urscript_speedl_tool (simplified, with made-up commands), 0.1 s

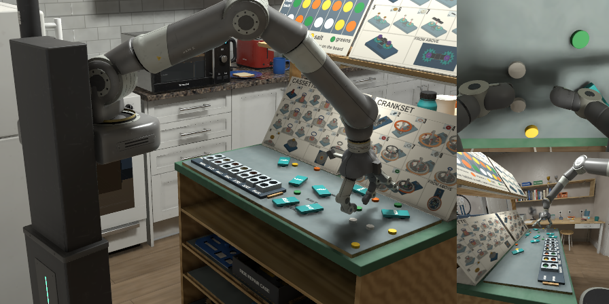R 363 643 1444, 10 99 10, 75 -14 64, 34, tips 0 -30 158, 30 124 157, 0 27 160, -30 125 157. Base. Camera 702, 0 32 95, 100 0 0

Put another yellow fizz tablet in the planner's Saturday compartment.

speedl(in_tool([-0.249, 0.044, 0.027, -0.03, -0.04, 0.33]), a=5)
rq_move(197)
set_thumb([0.000, 0.000, 0.000])
set_index([0.000, 0.000, 0.000])
set_middle([0.000, 0.000, 0.000])
set_ring([0.000, 0.000, 0.000])
set_base([0.000, 0.000, 0.00])
